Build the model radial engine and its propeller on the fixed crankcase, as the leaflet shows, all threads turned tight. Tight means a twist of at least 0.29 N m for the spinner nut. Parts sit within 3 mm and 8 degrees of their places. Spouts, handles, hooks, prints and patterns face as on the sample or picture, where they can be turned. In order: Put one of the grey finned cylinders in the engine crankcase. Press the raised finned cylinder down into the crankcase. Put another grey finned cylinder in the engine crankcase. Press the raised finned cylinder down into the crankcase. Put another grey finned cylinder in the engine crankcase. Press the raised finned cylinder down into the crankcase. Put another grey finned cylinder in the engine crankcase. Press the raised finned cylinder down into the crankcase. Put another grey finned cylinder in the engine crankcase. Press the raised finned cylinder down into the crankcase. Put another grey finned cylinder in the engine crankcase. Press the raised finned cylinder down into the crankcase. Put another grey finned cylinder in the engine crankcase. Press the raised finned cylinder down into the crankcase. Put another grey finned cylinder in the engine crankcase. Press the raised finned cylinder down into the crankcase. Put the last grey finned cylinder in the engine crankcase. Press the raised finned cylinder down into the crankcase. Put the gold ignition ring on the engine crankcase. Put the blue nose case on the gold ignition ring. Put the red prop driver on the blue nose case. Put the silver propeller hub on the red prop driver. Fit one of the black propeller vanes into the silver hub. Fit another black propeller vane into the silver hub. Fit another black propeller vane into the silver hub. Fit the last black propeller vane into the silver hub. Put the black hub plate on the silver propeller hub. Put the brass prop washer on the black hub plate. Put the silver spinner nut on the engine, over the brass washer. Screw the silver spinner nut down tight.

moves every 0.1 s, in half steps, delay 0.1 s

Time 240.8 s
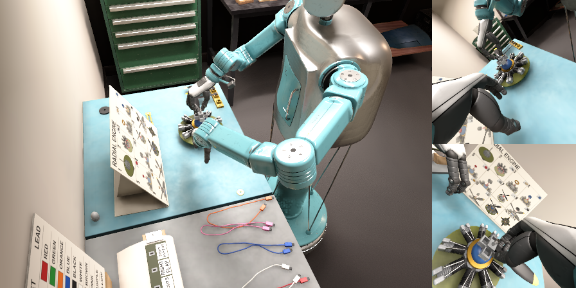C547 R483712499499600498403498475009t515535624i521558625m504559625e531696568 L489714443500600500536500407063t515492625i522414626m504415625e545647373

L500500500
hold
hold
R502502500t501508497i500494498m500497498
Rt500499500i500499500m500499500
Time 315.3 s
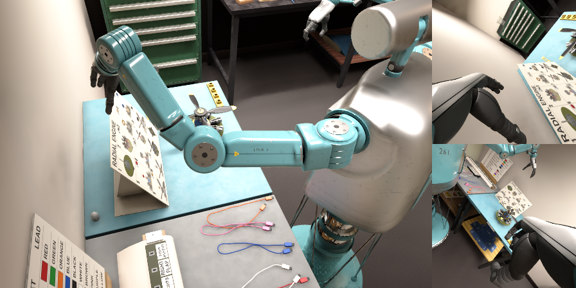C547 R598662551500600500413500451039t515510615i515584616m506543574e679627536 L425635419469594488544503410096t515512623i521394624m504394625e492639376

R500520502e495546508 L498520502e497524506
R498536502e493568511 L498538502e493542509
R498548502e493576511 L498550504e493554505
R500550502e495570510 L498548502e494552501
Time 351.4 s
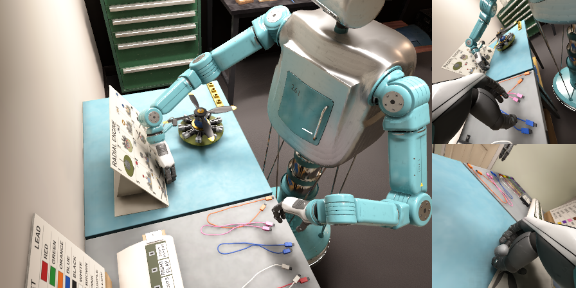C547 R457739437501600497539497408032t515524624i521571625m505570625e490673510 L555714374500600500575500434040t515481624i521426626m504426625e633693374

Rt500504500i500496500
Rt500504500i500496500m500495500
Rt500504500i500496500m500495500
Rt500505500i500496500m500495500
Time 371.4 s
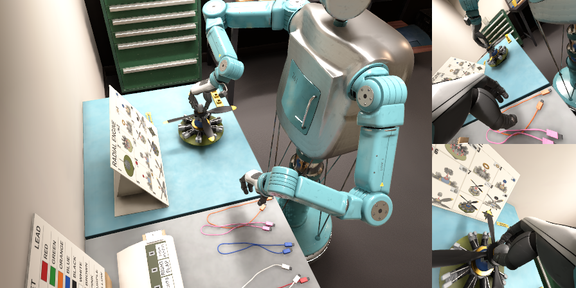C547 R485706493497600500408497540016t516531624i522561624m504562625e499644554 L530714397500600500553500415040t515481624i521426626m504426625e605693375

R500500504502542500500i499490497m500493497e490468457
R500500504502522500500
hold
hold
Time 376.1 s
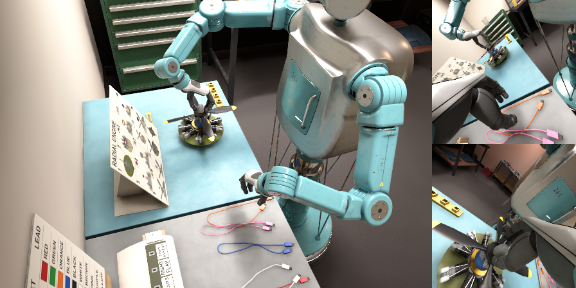C547 R485706494504600499598497520029t515525624i521569625m504569625e496636540 L530714397500600500553500415040t515481624i521426626m504426625e605693375

R496500502502426502500
R498500500502452502500
R500500500500474502500
hold
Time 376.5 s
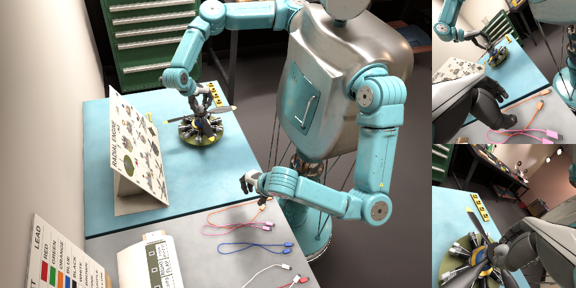C547 R485706494502600502572497569029t515525624i521569625m504569625e496634532 L530714397500600500553500415040t515481624i521426626m504426625e605693375

R500500500500498500500
R500500500
hold
Rt500502500m500498500
Rt500505500i500497500m500495500
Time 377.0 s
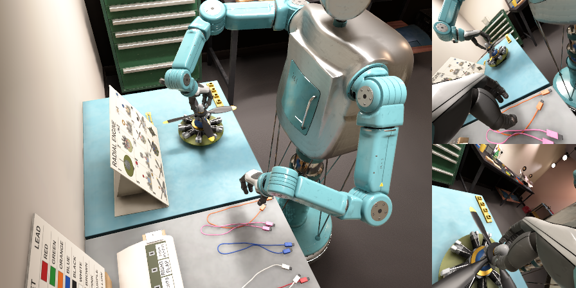C547 R485706494502600502569497572029t515525624i521569625m504569625e496634531 L530714397500600500553500415040t515481624i521426626m504426625e605693375

hold
Rt500505500i500497500m500495500
Rt499500500i500497500
Ri500497501
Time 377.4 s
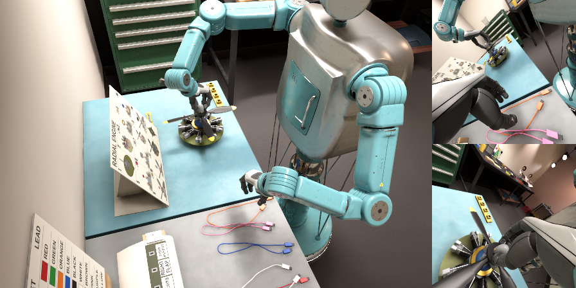C547 R485706494502600502569497572021t516529625i521566625m504564625e496634531 L530714397500600500553500415040t515481624i521426626m504426625e605693375

Rt500505499i500499500
Rt502520494i500491497m501494498
Rt503532487i499483493m501490496
R500500500502508500500
R500500500500520500500t502526490i499486495m500489496
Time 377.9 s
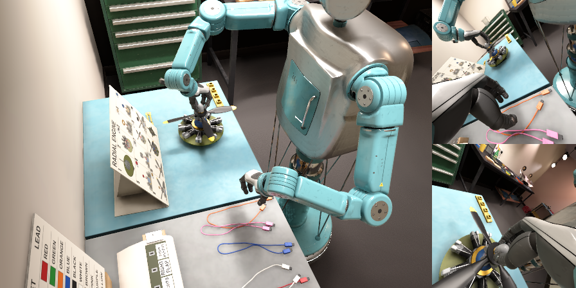C547 R485706494502600502569497572016t516532624i521562624m504563625e496634531 L530715397500600500553500415040t515481624i521426626m504426625e605693375

R502500500500544500500t502524491i500487495e500502516
R502500502500566500500t501521492i500488496m500490496
R502500500500590500500t501519494i500491497m501493497
R502500500500608500500t501515495i500493498m501494497e505506573
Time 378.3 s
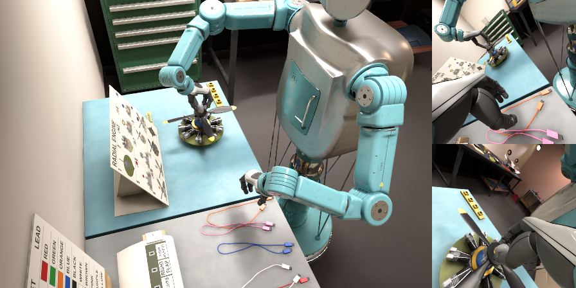C547 R485706495503600502587497549015t516532624i521562624m503562625e496635534 L530714397500600500553500415040t515481624i521426626m504426625e605693375

R502500500500618500500t500513496i500494498m501494498
R500500500500620500500t500512497i500495499e517496600
R500500498500620500500
R500500498500620502500t500513496i499494498e536488610
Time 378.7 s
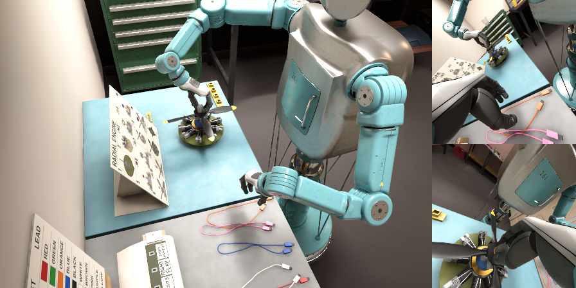C547 R485706495503600499595497468016t516532624i521562625m504563625e498636552 L530714397500600500553500415040t515481624i521426626m504426625e605693375

R498502498500620502500t500512496i499494498
R498502498498618502500t500511497i499495499e544474589
R496500500498594500500
R496500500498568500500t499512496i500494498
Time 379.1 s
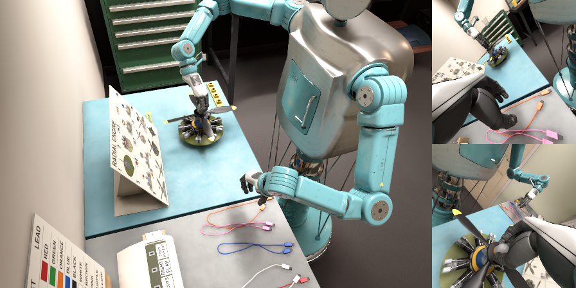C547 R486706494501600498536498407016t517532624i521563625m504563625e506632573 L531714397500600500553500415040t515481624i521426626m504426625e605693375

R494502499500552502500t499511497e511466513
R494502499500548502500t499510497i500495498
R494502499502548502500
R496500500502544502500t499512497e498452484
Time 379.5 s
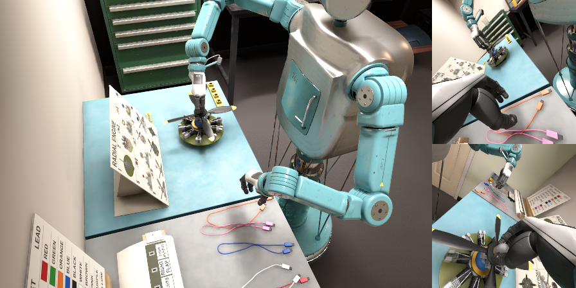C547 R486706494500600497493497400016t517531624i522562625m504563625e509625578 L531714397500600500553500415040t515481624i521426626m504426625e605693375

R498500500502538500500t499513496i499495498
R496502500500536500500t499514495i499494498m500494497e508528519 Le502500500
R496502500500536502500t499514496i499495499
R496500502502538502500t500515496e512554525
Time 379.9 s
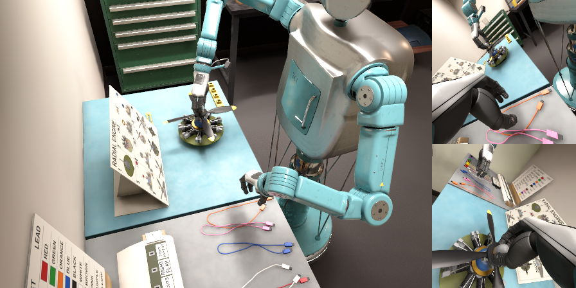C547 R486707494500600497464497407016t516531624i521562624m504562625e510622578 L530715397500600500553500415040t515481624i521426626m504426625e605693375

R494500501502538502500t500518494i499491497m500492497
R494502501502552500500
R494502501500576500500t499516495i500492498m500493497
R494500501500596502500t499515495i500494498e472532457
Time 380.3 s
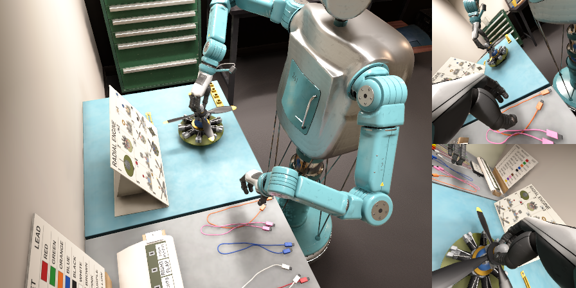C547 R486707494499600498438498422016t517531624i521562624m504562625e511631581 L531714397500600500553500415040t515481624i521426626m504426625e605693375

R494500501502610502500t499514495
R494500501502618502500t498513496
R494500501502622502500i499495499m501494498e452532389
R496500504502618502500t499517495
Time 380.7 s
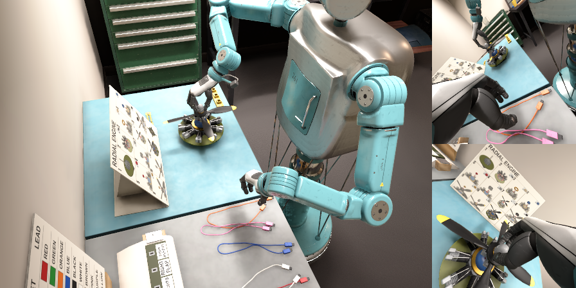C547 R485707494498600499401498487016t516530624i521561624m504562625e503639568 L531714397500600500553500415040t515481624i521426626m504426625e605693375

R498500504504602500500t499518494i499495498e473508403
R498500504504582500500t500517495e480478418
R498500504504556500500t499515496i500496499e486466440
R500500504502534500500t500514496i500497499m500495498e493476465
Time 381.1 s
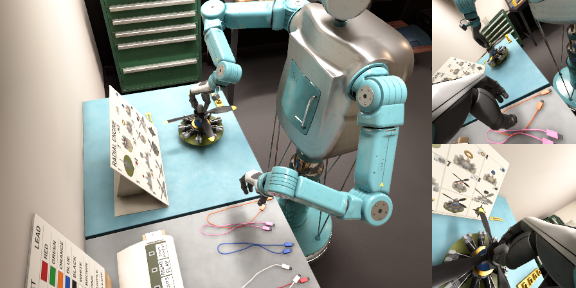C547 R485707494497600501418498557016t515530624i521561624m504562625e497641548 L530714397500600500553500415040t515481624i521426626m504426625e605693375

hold
R500500504
Rt500513496i500498499
hold
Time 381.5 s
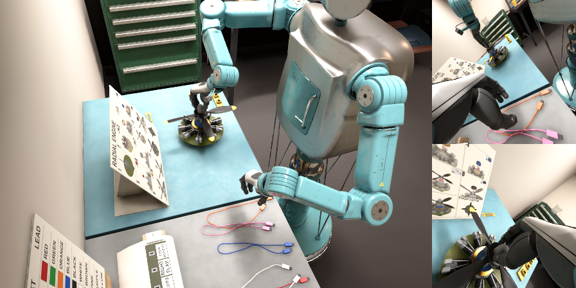C547 R485706494497600501427497569018t515529625i521562624m504562625e497638544 L530714397500600500553500415040t515481624i521426626m504426625e605693375

hold
Rt500506499i500499500m500498499
Rt500500501i499500500m500501500
Rt500499500i500501500
R500500504502500498500t500499499i500502500m500502500
R500502502t500499499i500503500m500503500
Rt499498499i500504500m500504500
R500500500502500500500t499498500i500502500
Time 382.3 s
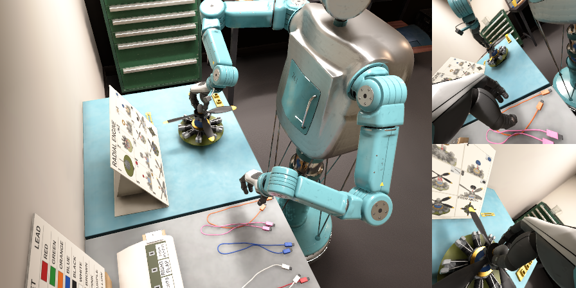C547 R485707494498600502428497569023t516526624i521564624m504565625e497638544 L530714397500600500553500415040t515481624i521426626m504426625e605693375

Rt499498500m500502500
R500500500500494500500t500499500i500499500
R500500500500484500500i500501501m500502500
R502500500500464500500i500502501
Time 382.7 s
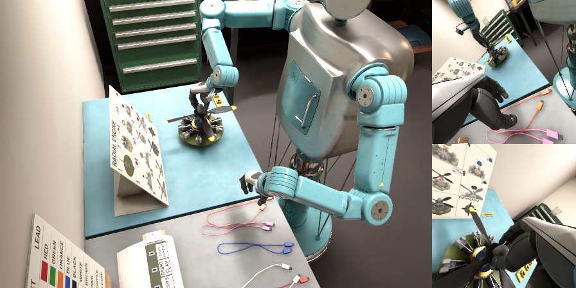C547 R484707494498600502426497567027t515524624i521565624m504567625e497638544 L530715397500600500553500415040t515481624i521426626m504426625e605693375

R502500498500442500500e505478537
R500500500500418500500i500502500
R500500500500396500500t500501500e522468590
R502500502500384498500
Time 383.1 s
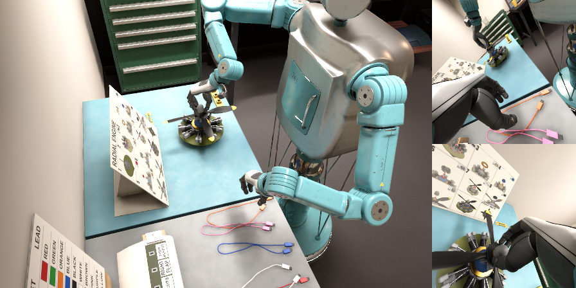C547 R485707494497600501403496524029t515524624i521568625m504569625e498634552 L530715397500600500553500415040t515481624i521426626m504426625e605693375

R504500502500380498500e545470613
R502500502498378498500e551468599
R502500500498378498500e542460566
R500498500498402500500
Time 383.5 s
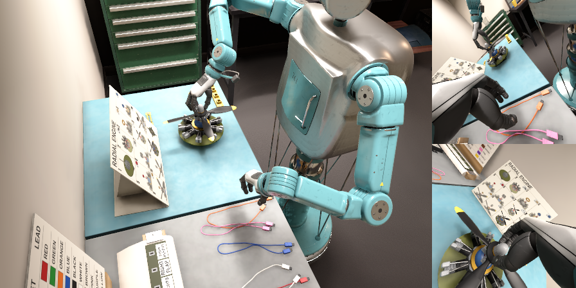C547 R485707494498600499420498440029t515525624i521569625m504569625e506627573 L530715397500600500553500415040t515481624i521426626m504426625e605693375

R496496500496440500500
R496498500498464500500
R498500500500470500500
R500500502500472500500e494464475
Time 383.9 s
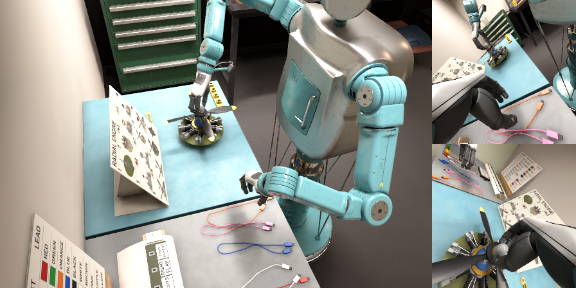C547 R485707494498600497453497412029t515525624i521569625m504569625e509619576 L530714397500600500553500415040t515481624i521426626m504426625e605693375

R500500502500472500500e496476482
R500500502500472498500
R498500500500472500500e498506500
R498500498500466502500
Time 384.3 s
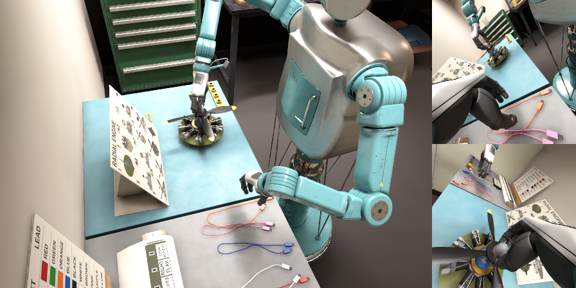C547 R485706494499600497472497404029t515525624i521569625m504569625e508614572 L530714397500600500553500415040t515481624i521426626m504426625e605693375

R500502500502456500500
R502500502500450498500e504582526
R502500502500448500500e501574514
R500500502500444500500
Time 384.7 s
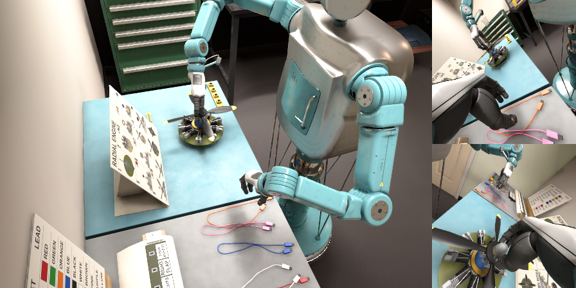C547 R485707494500600497503497400029t515525624i521569625m504569625e509625577 L530715397500600500553500415040t515481624i521426626m504426625e605693375

R500500500500424500500
R500500500500398500500e462528432
R498500500498384500500
R498498498498380500500e458514396
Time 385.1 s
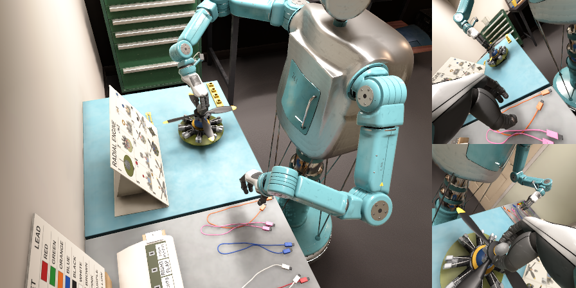C547 R485706495502600498561497420029t515525624i521569625m504569625e504635571 L530714397500600500553500415040t515481624i521426626m504426625e605693375

R500500498500378500500
R498500500502378502500e473502387
R498500500502378502500e482490392
R498500500504380502500
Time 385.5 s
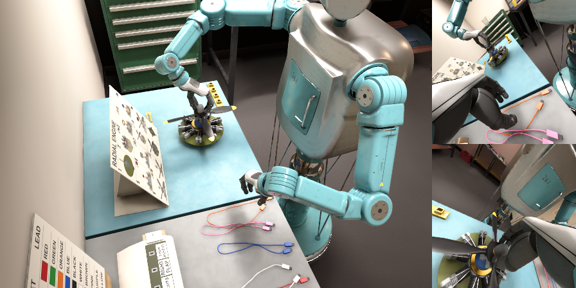C547 R485707494504600498600496496029t515525624i521569625m504569625e497638549 L530714397500600500553500415040t515481624i521426626m504426625e605693375

R498500502504392502500e495486425
R496500502502410502500
R496500502502438502500
R498500500502462502500
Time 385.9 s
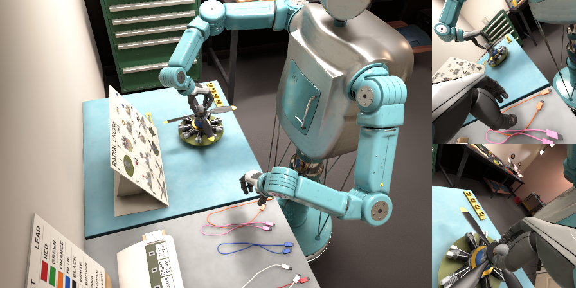C547 R485706494503600501577497563029t515525624i521569625m504569625e496635533 L530715397500600500553500415040t515481624i521426626m504426625e605693375

R500500500502480502500
hold
R500500500500500500500
hold
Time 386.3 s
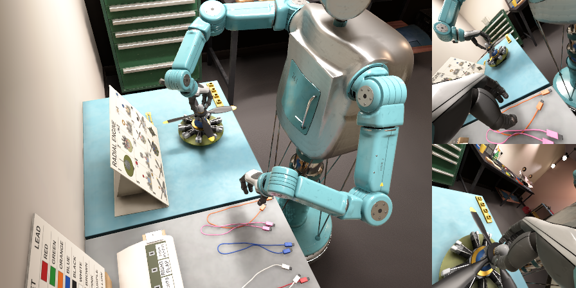C547 R485706494502600503569497572029t515525624i521569625m504569625e496634531 L530714397500600500553500415040t515481624i521426626m504426625e605693375

hold
Rt500504500i500497500m500495500
Rt500505500i500496500
Ri500496500m500495500
Rt500504500i500496500m500497500
